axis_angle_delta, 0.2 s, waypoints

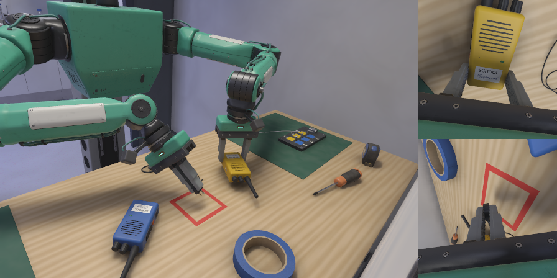R 653 -95 902, 64 30 -71, -65 -30 -70, 8. L 608 87 893, -1 0 -100, -53 -85 0, 57. Camera 998 -424 1273, -62 64 -46, 68 72 9

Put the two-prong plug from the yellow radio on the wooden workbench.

right position: -0.1 0.1 -0.1; rotation: 0.27 -0.77 0.58 0.1; gripper: 0.0
left position: 0.0 0.0 -1.3; rotation: -0.25 -0.75 0.62 0.4; gripper: 4.7
